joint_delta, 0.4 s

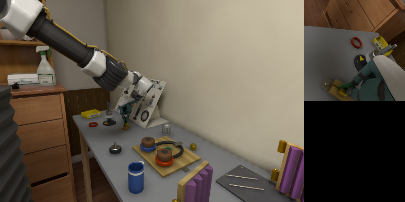R joints 16 52 57 87 -80 -86, 377 -546 61, 0 0 -100, 57 82 0, 0, tips 15 41 125, 17 55 126, 6 43 74, -10 40 66, -21 39 59. Torso joints 442. Base. Camera -495 -395 402, 91 -32 -26, -33 -95 2

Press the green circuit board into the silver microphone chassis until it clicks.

R471549618537495603500t501509497i501493497m500500496r500500496l501500497 B500500500
